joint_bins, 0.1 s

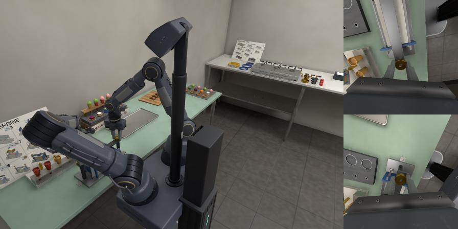R joints -53 40 -33 106 4 48 91, 407 -37 139, 0 0 -100, -93 -36 0, 29. L joints 33 30 48 114 -49 61 -64, 407 209 140, 1 0 -100, -96 29 0, 29. Torso joints 579. Base. Camera -411 613 888, 48 -72 -50, -82 -57 3

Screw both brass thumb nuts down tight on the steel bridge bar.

126 129 125 128 131 128 138 0 129 129 130 128 127 129 118 0 128 128 128 128
